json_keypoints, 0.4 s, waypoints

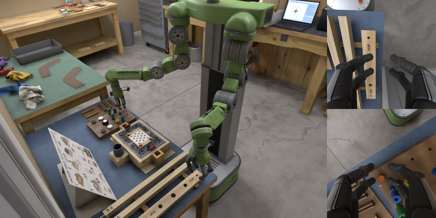R 375 -493 719, -9 6 -99, 51 86 0, 28, tips 19 -22 146, 18 22 147, -18 21 147, -18 -22 146. L 479 330 820, 0 0 -100, 0 100 0, 36, tips 18 26 146, 18 -26 146, -18 -25 147, -18 26 147. Base. Camera 990 748 1663, -50 -63 -60, -75 66 -6
{"right": {"points": [385.9, -499.5, 838.0, 362.7, -513.6, 718.6, 387.1, -472.0, 718.7], "thumb": [18.5, -22.4, 146.2], "index": [18.4, 21.9, 146.5], "middle": [-18.4, 21.4, 146.6], "ring": [-18.4, -22.0, 146.4]}, "left": {"points": [478.7, 329.6, 939.7, 478.6, 357.7, 819.8, 478.8, 301.7, 819.7], "thumb": [18.5, 26.0, 146.5], "index": [18.4, -25.9, 146.4], "middle": [-18.4, -25.5, 147.0], "ring": [-18.4, 25.9, 146.6]}, "base": [0.0, 0.0, 0.000]}

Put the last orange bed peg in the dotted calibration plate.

{"right": {"points": [385.8, -499.5, 824.7, 363.0, -513.9, 705.3, 387.3, -472.4, 705.4], "index": [18.4, 21.7, 146.5], "middle": [-18.4, 22.2, 146.4], "ring": [-18.4, -22.1, 146.3]}, "left": {"points": [478.7, 329.6, 940.0, 478.6, 357.6, 820.0, 478.8, 301.8, 820.0], "thumb": [18.5, 26.4, 146.4], "index": [18.4, -26.0, 146.4], "middle": [-18.4, -25.6, 146.9], "ring": [-18.4, 26.0, 146.6]}}
